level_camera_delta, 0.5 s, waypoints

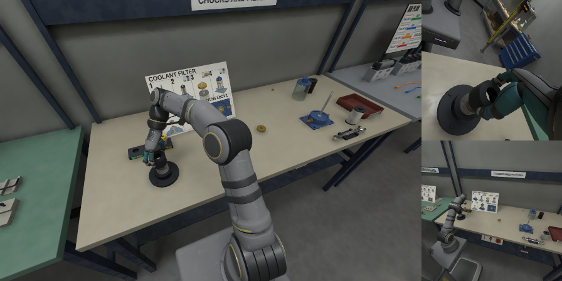R -197 496 400, 1 100 0, -44 0 -90, 52, tips 12 10 104, 20 75 107, 5 73 105. Base. Camera 608, 0 71 70, 100 0 0

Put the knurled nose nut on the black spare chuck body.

R501503500500500500485t501521496i500498500m500483496 B500500500
